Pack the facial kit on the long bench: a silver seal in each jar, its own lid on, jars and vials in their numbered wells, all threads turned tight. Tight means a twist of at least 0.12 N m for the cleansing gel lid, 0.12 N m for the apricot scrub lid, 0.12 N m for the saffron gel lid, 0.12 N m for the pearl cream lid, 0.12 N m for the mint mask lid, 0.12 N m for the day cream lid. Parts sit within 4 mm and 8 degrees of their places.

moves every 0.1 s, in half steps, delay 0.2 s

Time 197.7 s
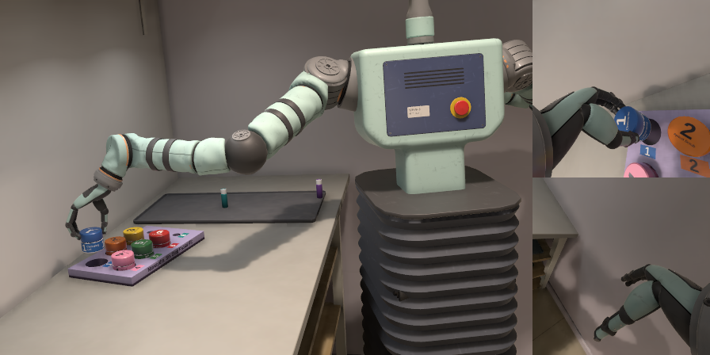C514 R617596714500600500494500600080t513490603i518589604m503590605e690573691 L390613587500600500596500529041t513487604i520433605m504433605e483569568

L502496500
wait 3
Lt503460485
L502494502
hold
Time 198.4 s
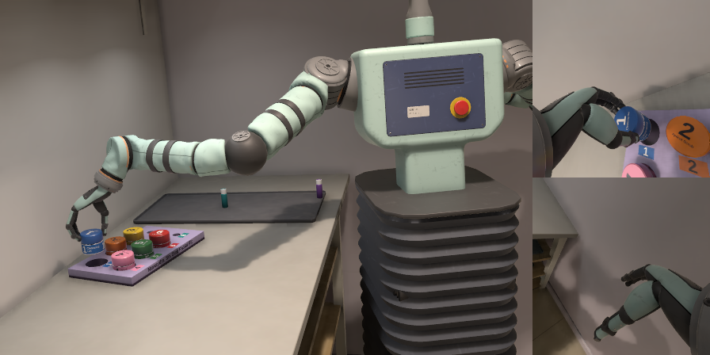C514 R617596714500600500494501600080t513490603i518589604m503590605e690573691 L390614587500600500596500530041t513487604i520433605m504433605e483570568

hold
hold
L504502500
L506508499
L504520500
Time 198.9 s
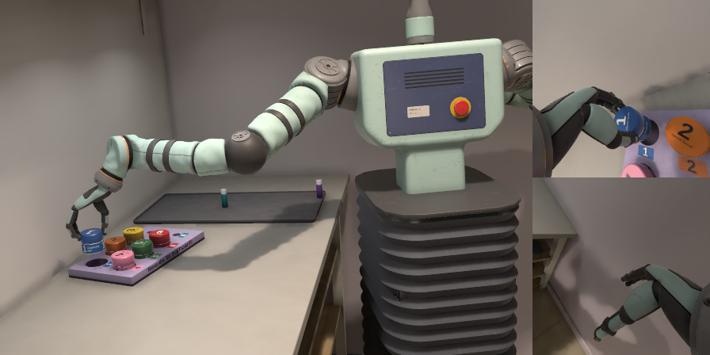C514 R617596714500600500494501600080t513490603i518589604m503590605e690573691 L390614587500600500596500530041t513487604i520433605m504433605e482570568

L504528500
L504530500
L502526500
L502518498
